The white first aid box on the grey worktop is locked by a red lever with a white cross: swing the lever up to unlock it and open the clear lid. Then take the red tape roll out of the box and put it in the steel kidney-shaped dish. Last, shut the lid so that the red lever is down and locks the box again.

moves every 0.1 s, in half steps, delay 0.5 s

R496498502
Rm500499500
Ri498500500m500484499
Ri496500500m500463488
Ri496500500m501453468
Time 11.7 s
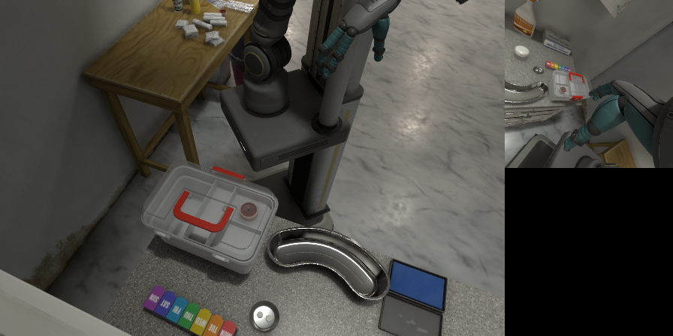C554 R540588367500600500407500462081t513490603i518589604m503590605e518574434

Ri497500500m502464463
Rm501484473
Rm501496488
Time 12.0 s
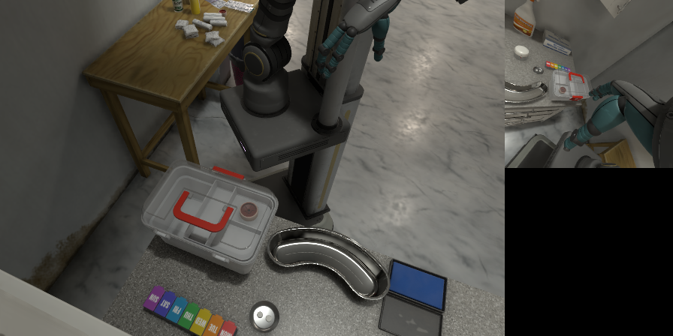C554 R540588367500600500407500462081t513490603i517589604m503585605e518574434

Rm500499494
Rm500500496
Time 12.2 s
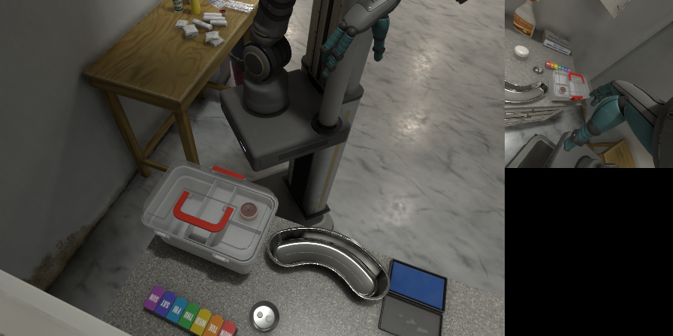C554 R540588367500600500407500462068t513490603i514589604m504553593e518574434

R494500501498498493500t500506501i500495501m500500497
R489502501497492485500t500511501i500489501
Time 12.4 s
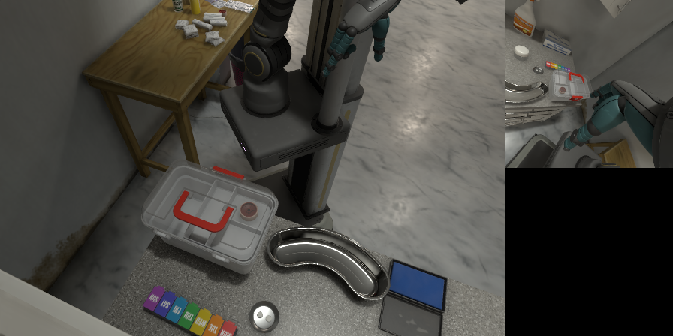C554 R540588367500600500407500462061t513490603i513589604m505537569e518574434

R479504500496486471500t500512501i500487501
R470504501495480456500t500505500i500494500
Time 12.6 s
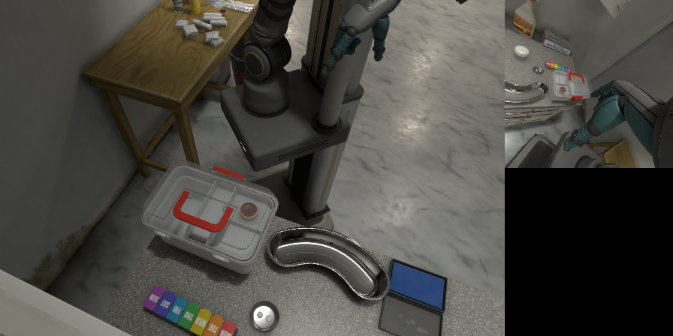C554 R540588367500600500407500462061t513489603i513589604m505537565e518574434

R463506500494478445500t500505500i500496500
R457508501494478438500t500506500i500494500
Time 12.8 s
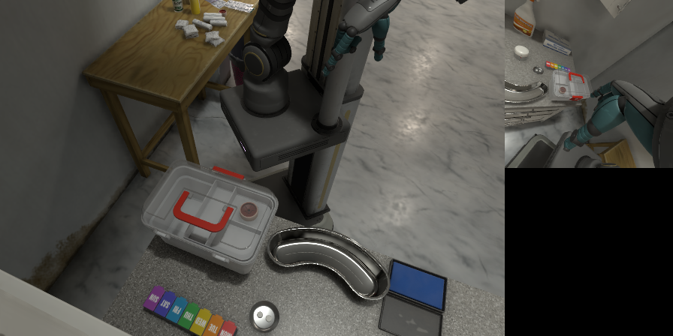C554 R540588367500600500408500462059t513491604i513587604m505537563e518574435

R456512500498478433500t500516500i500484500m500500498
R452514499501480430500t500504500i500496500m500500499
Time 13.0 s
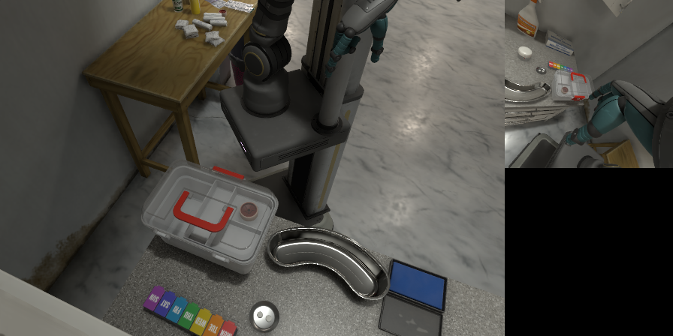C554 R539589366507600499409506459046t513499605i513578605m505537562e515574437

R450518497507484430500t500497500i500505500m500500501
R449520496511488431500m500500501e454508524
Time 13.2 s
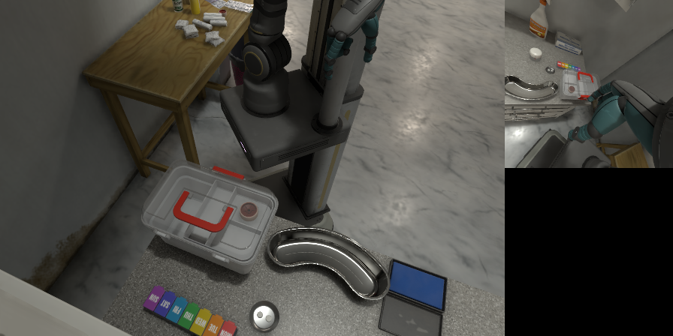C554 R537589366522598498414518453042t513501605i513576605m505537562e509573441

R447524495515492432500e463508510
R444526495519496430500
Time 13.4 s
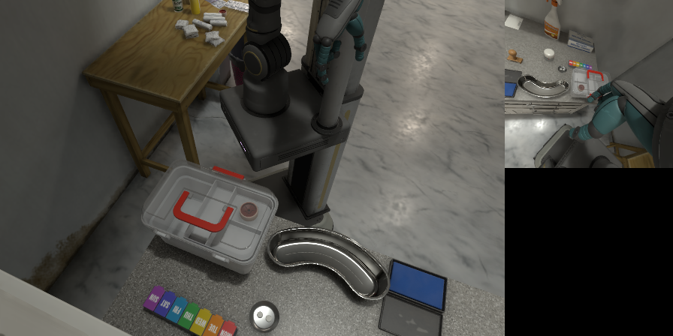C554 R534590366539592499422533447033t513507605i513569605m505537562e504573446

R440530497525502432500
R439532498528510435500
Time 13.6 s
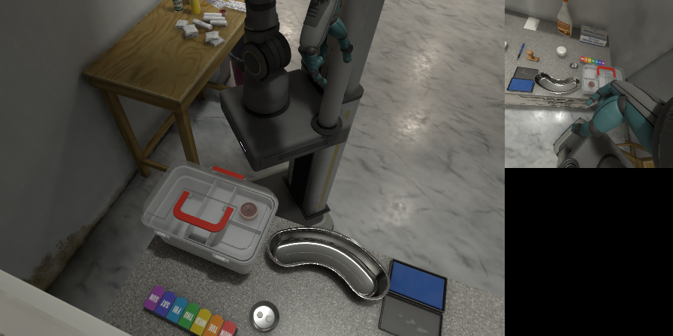C554 R531591366557582503433549444031t513509605i513569605m505537562e499574450

R438534500532518440500
R435536500533528444500e500498484
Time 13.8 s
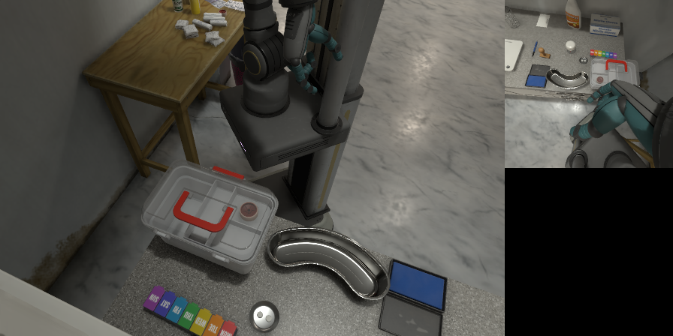C554 R527593366572569508446563444037t513505605i513574605m505537562e496574451

R433540502534536453500
R435542503535544459500
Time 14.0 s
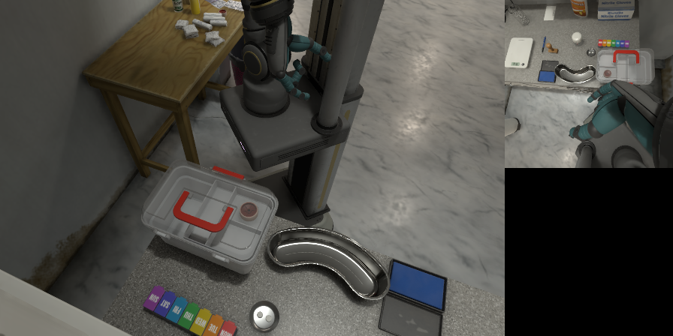C554 R523595366584552512460576449038t513505605i513574605m505537562e494575451

R438540506532552464500
R441538508529558472500
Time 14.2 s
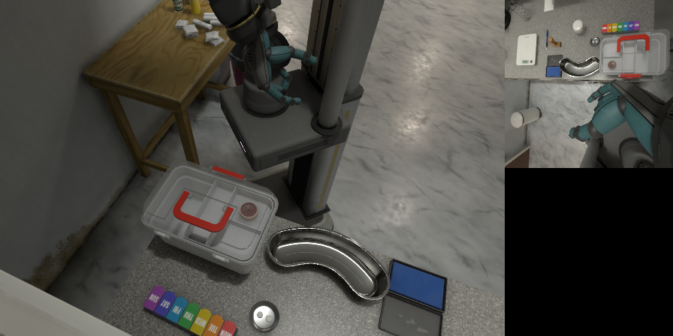C554 R518597366593535513473587458038t513505605i513574605m505537562e495575449

R445538509526562478500
R448536509523564482500
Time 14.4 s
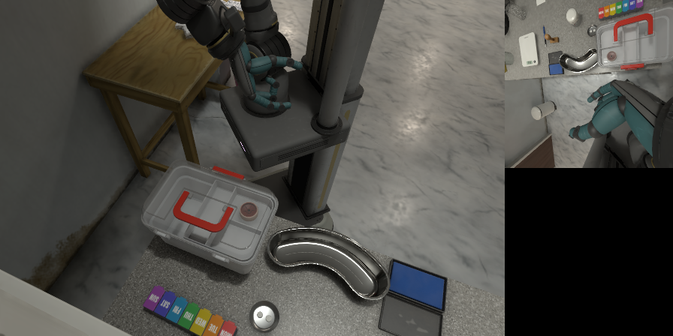C554 R513600365598519506483594469038t513505605i513574605m505537562e494574448

R452534507517566486500e493518577
R457532508513570490500
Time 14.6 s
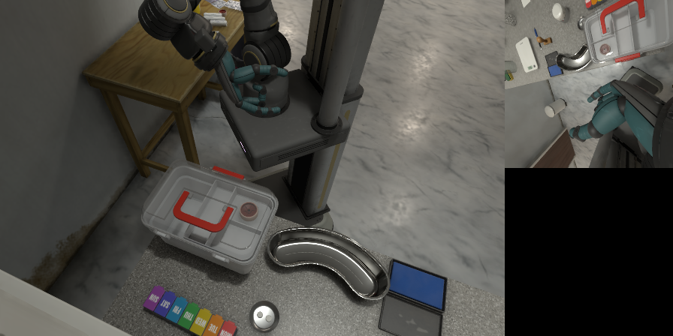C554 R508603365599508493491598480038t513505605i513574605m505537562e494575449

R458532509509570492500
R462532508505572497500
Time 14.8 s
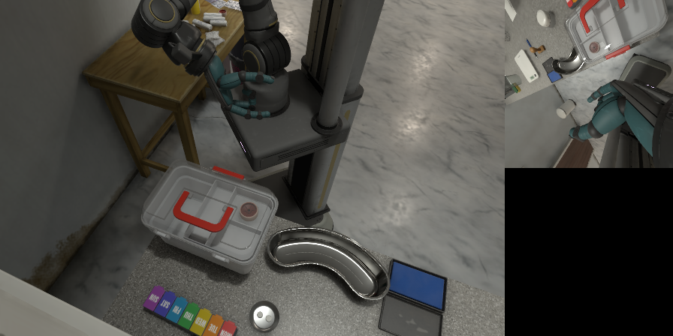C554 R503606365597502476495599489038t513505605i513574605m505537562e493575453

R464530506501572498500
R466530506500572500500
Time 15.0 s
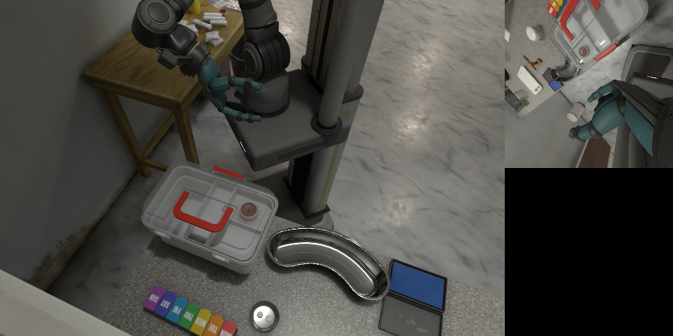C554 R499609365591499458499600496038t513505605i513574605m505537562e492576459

R469528506496568502500e550528565
R473526504495562503500e550528552
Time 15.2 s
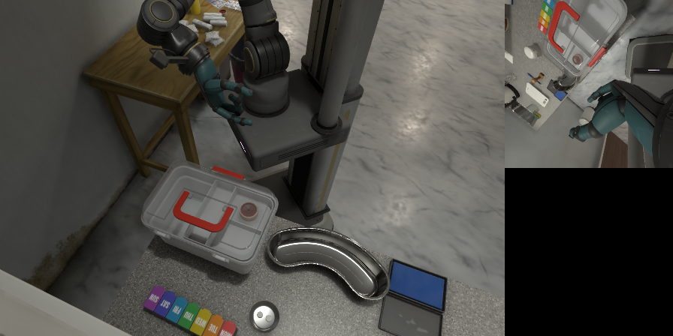C554 R495612365580499441501600499038t513505605i513574605m505537562e493578466

R477520502495552503500
R483516502495540503500
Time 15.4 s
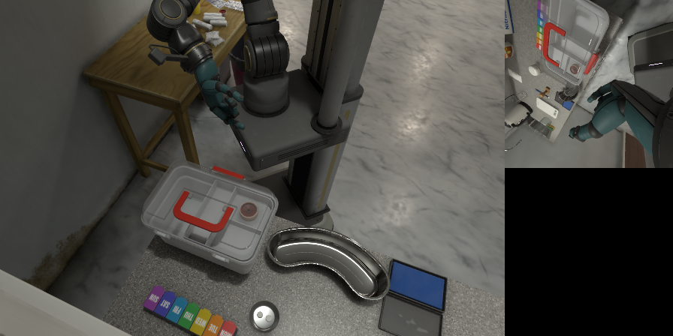C554 R492615365566499425501600499038t513505605i513574605m505537562e496580473

R489510501496526502500
hold
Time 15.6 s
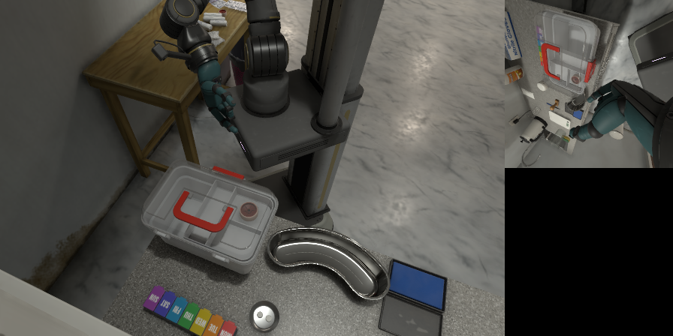C554 R489617365550498413501600499038t513505605i513574605m505537562e501583478

R494502501
hold
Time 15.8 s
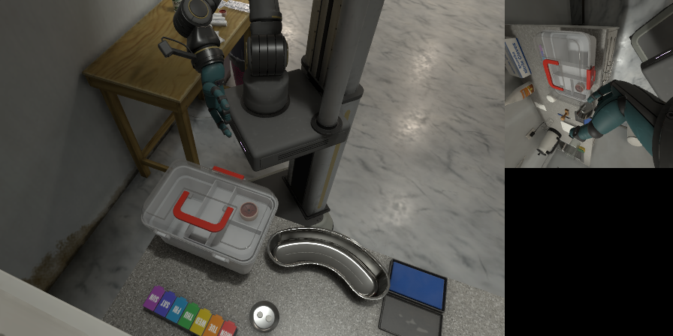C554 R486619365535497406499600497038t513505605i513574605m505537562e505585482

hold
hold
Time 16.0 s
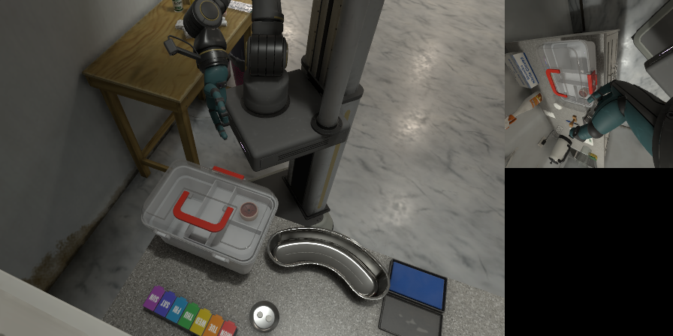C554 R485620365526496404498600495038t513505605i513574605m505537562e507586484

hold
R499508502e500508500
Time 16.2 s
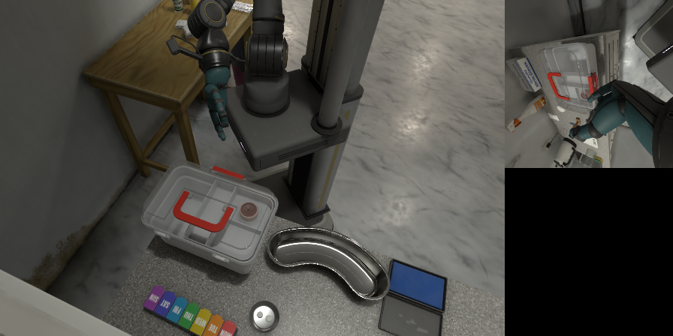C554 R485621366524496403498600495038t513505605i513574605m505537562e508586484

R499522502e500522500
R497540500e499538502
R498554499e497548500
R498562499e497552500
R497562500e497554500
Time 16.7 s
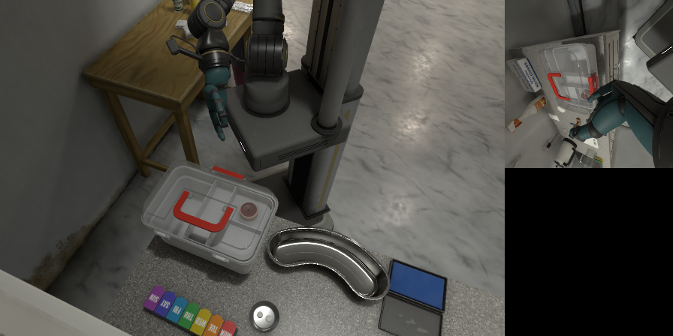C554 R485621366524496403498600495038t513505605i513574605m505537562e508586484

R497556500e500554500
R497552500e502554501
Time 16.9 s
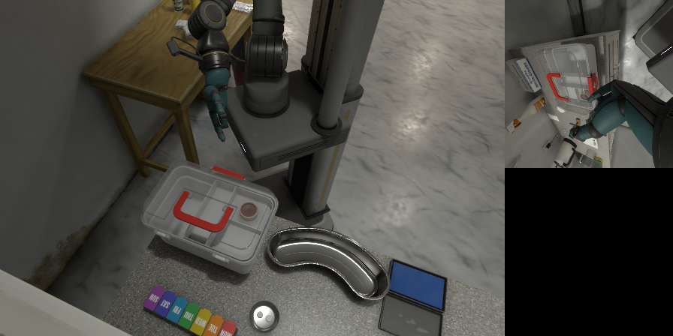C554 R485623366524496403498600495038t513505605i513574605m505537562e508589484

R497552500e502554501
R497554500e500554500
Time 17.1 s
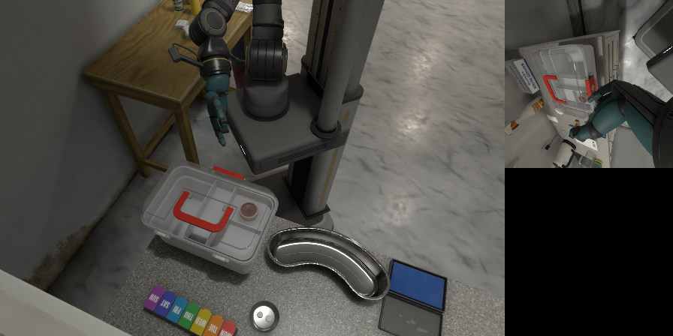C554 R485628366524496403498600495038t513505605i513574605m505537562e508593484

R497552500e500554500
R500552500e502554501
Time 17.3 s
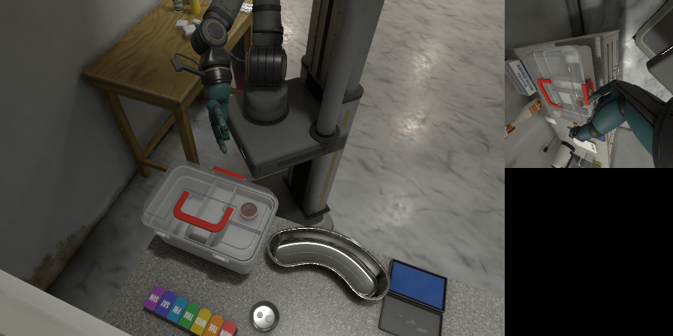C554 R485633366524496403498600495038t513505605i513574605m505537562e507598484

R500550500e502554501
R499540502e504554501
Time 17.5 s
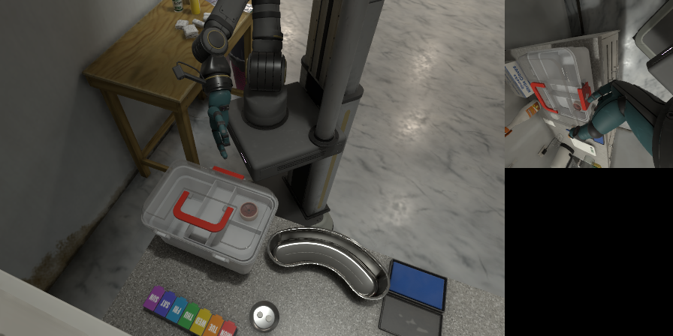C554 R485637366524496403498600495038t513505605i513574605m505537562e507602484

R497526500e504538501
Re503520500
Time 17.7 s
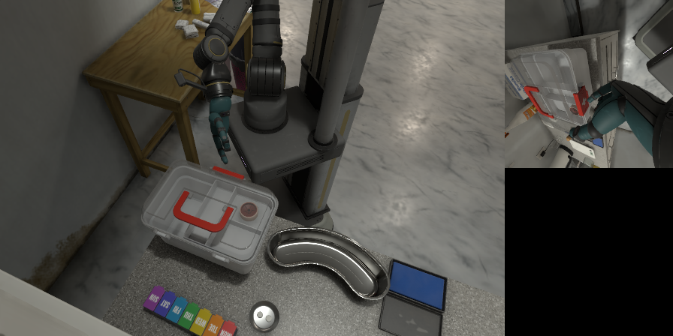C554 R484642366524496403498600495038t513505605i513574605m505537562e507607484

hold
hold
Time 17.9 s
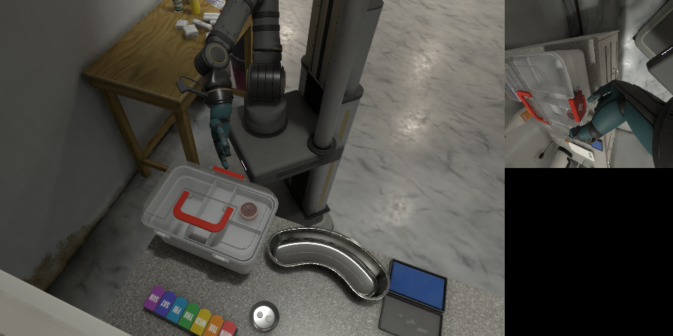C554 R485646366524496403498600495038t513505605i513574605m505537562e507611484

R502506486i500499500
R506512471t500504500i500495500
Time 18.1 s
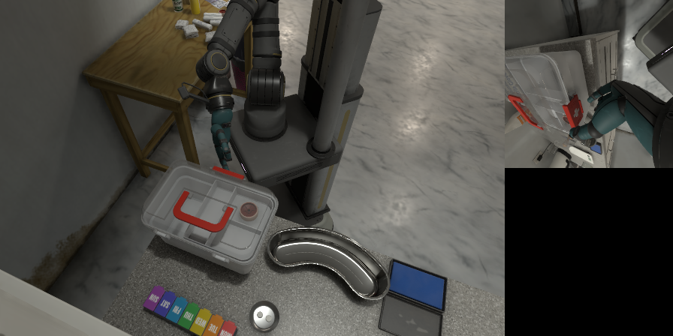C554 R485650366524496403498600495038t513505605i513574605m505537562e508616484

R508512460
R509506458t500504500i500495500
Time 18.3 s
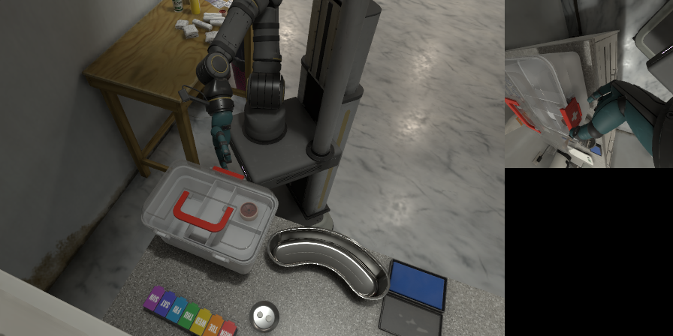C554 R484651366524496403498600495038t513505605i513574605m505537562e508616484

R507502464t500503500i500495500
R506500474t500503500i500495500
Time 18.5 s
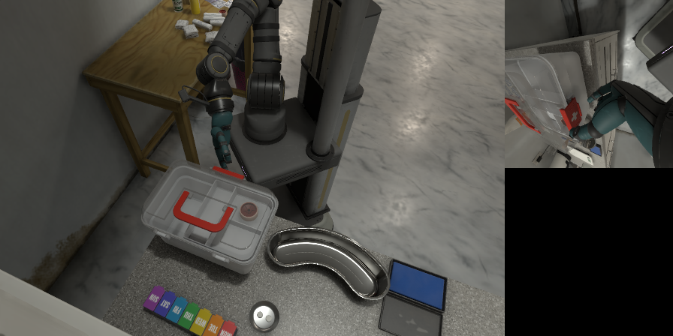C554 R485651365524496403498600495038t513505605i513574605m505537562e508616484

R503500484t500504500i500495500
Rt500504500i500495500
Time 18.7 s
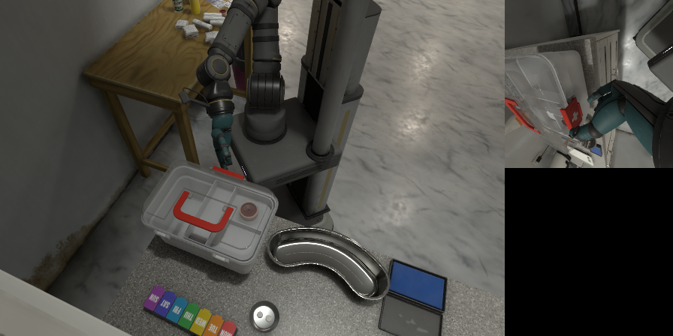C554 R485652363524496403498600495035t513506605i513571605m505537562e506614481

Rt500504500i500495500
R497500500t500499500i500495500
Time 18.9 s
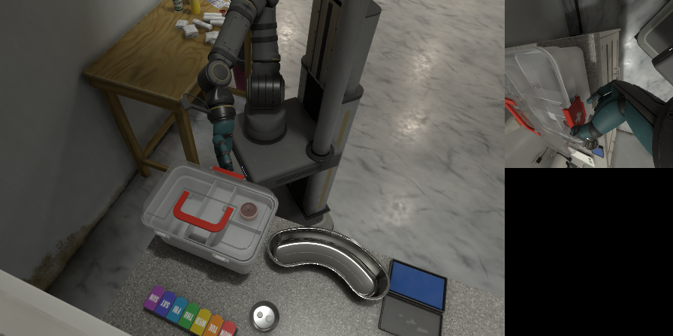C554 R486652359524496403498600495032t513508605i513569605m505537562e505612478

Ri500495500
Ri500495500
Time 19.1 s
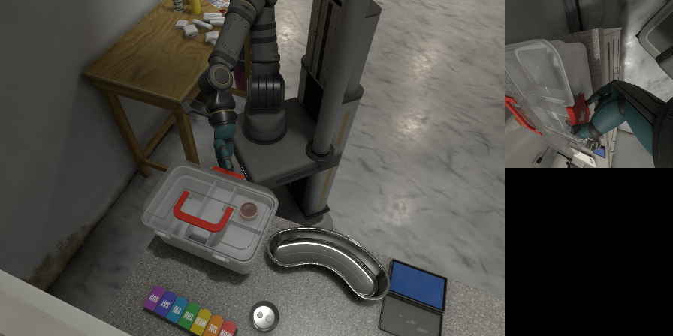C554 R487652357524496403498600495028t513510605i513565605m505537562e504611476

Ri500495500
hold
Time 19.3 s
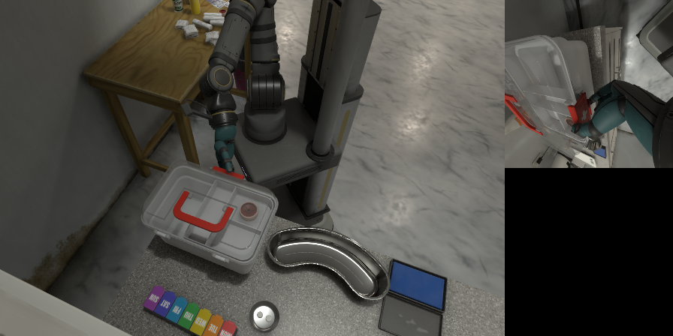C554 R487652356524496403498600495025t513512605i513563605m505537562e504611476

Rt500505500i500496499
R499498502503500500500t500508499i500495498m500500497
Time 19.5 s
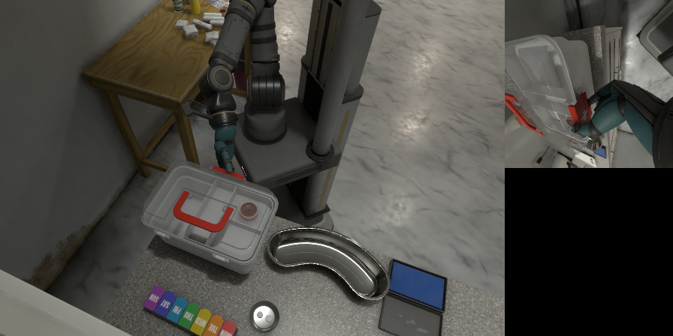C554 R487652356524496403498600495024t513511605i513560605m505537562e504611476

R499496502514500496500t500507499
R500496503526500491500t500507499i500494498
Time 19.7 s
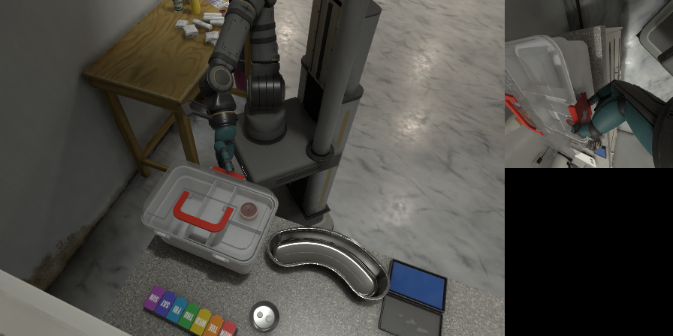C554 R487652356524496403498600495024t513511605i513557606m505537562e504611476

R499494504536500485500m500500497
R501492506541500482500
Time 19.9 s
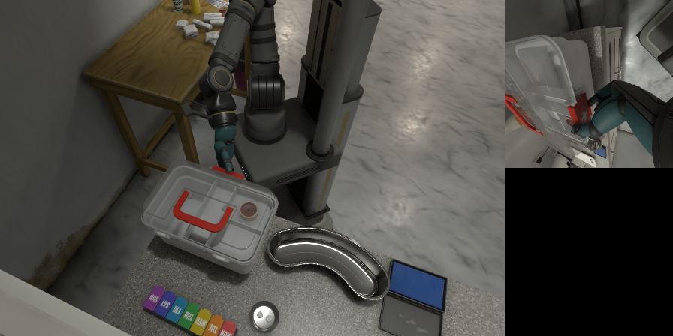C554 R487652356524496403498600495023t513511605i513556606m505537562e504611476

R499490504544500482500i501493499m500500497
R499490504543500483500t501507500i501492499
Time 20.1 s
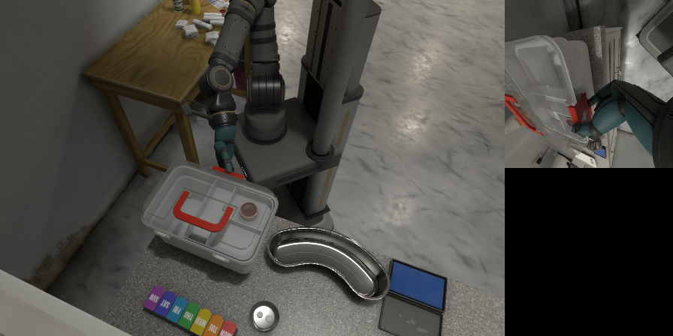C554 R487652356524498403499600497021t513513604i513556605m505537560e505611476

R499492502530500489500m500500498
R499496502516500493500t501509499i501491498m500500498
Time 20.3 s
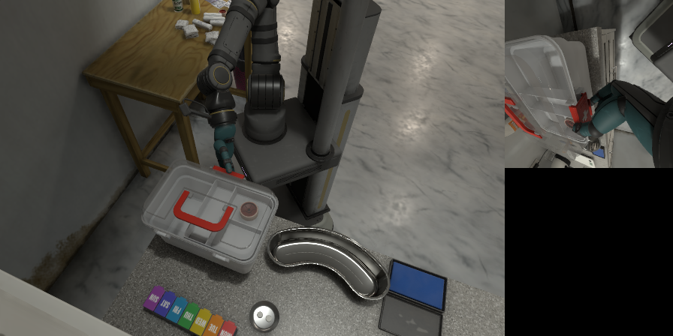C554 R487652357524506403502600507021t512513604i513556605m505537559e507609473

hold
Rt501510499m500501498
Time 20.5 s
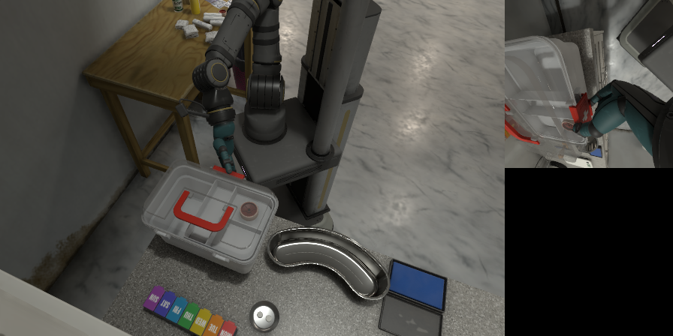C554 R487652357525516405508598519021t512513604i512556605m505537557e508608469

hold
hold
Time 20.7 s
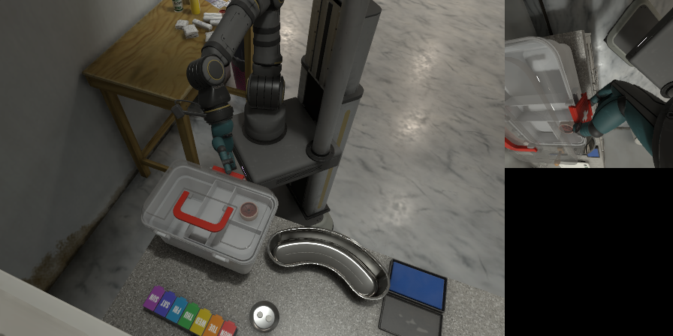C554 R487651358526526407512595529021t512512605i512555606m505537556e508606465

hold
hold
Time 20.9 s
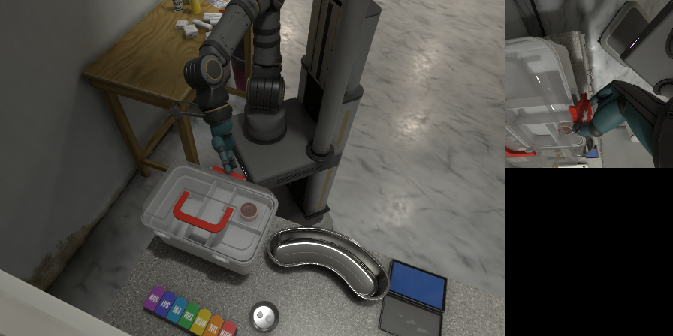C554 R487651358526528407513594532021t512512605i512555605m505537555e508606464

R497500500
hold
hold
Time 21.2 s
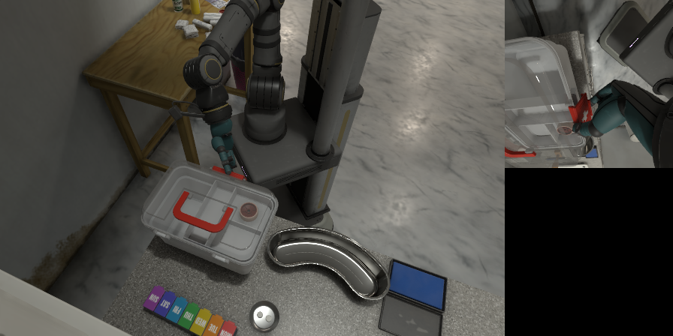C554 R487651358526528407513594532023t512511605i512556606m505538553e508606463

Rt501505500i501496499
R497498500t501500500i500499500
Rt500499500i500501500
Rt500499500i500502500
R497500500t500498500i500502500
Rt500497500i500502500
Rt500496500i500509500m500499503
Rt500498500m500499506
Rt501500500m500499506
Rt501502500m500500505
R499494502496500502500m500500504
